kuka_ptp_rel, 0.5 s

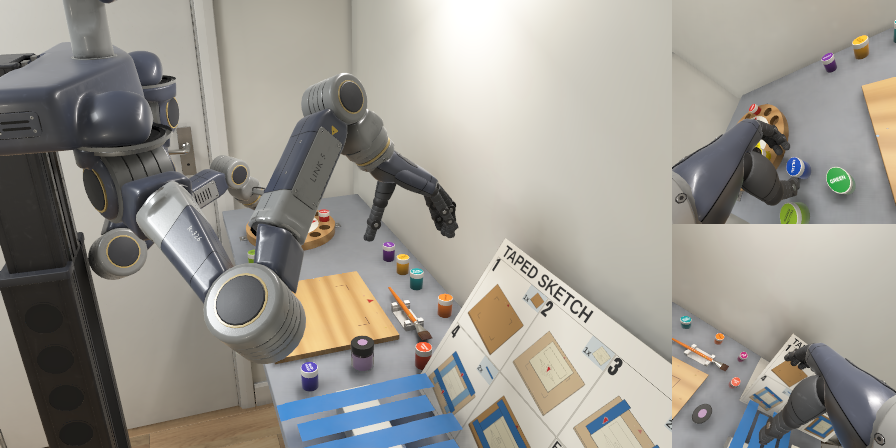R joints 58 76 -55 112 61 -100 38, 474 -257 304, 0 0 -100, 100 -1 0, 96, tips 15 -12 123, 21 106 124, 4 106 125, -13 107 122, -28 104 102. L joints 70 -39 -50 132 -29 -66 -1, 336 252 65, 0 1 -100, -83 -56 -1, 42, tips 15 -18 124, 23 -75 125, 6 -76 125, -10 -40 66, -22 -39 59. Torso joints 613. Base. Camera 188 -998 673, 21 89 -41, 97 -24 -2

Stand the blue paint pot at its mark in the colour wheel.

R: PTP_REL {A1 0.02, A2 -0.06, A3 -0.06, A4 0.07, A5 -0.06, A6 0.02, A7 0.03}
L: PTP_REL {A1 1.63, A2 -3.19, A3 3.53, A4 -3.24, A5 2.27, A6 6.69, A7 -3.24}
L: GRIP(27.9)
L: SET_thumb({thumb_x 0.0, thumb_y -7.1, thumb_z 0.8})
L: SET_index({index_x 0.0, index_y 9.4, index_z 0.9})
L: SET_middle({middle_x 0.0, middle_y 8.4, middle_z 0.0})
